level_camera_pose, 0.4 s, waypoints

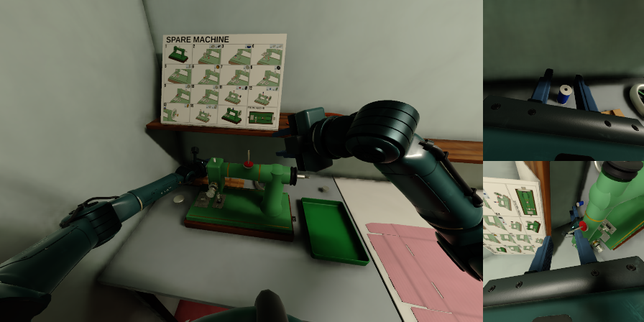R 95 192 349, -37 50 78, 23 86 -45, 37. L -131 463 660, 42 28 86, 90 1 -44, 36. Base. Head 8 35. Camera 1347, 0 57 82, 100 0 0
R524548337463550578523586455037 L467616415542528586590501456036 B500500500 E500500

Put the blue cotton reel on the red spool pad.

L470619412534555576591500459036 E501500
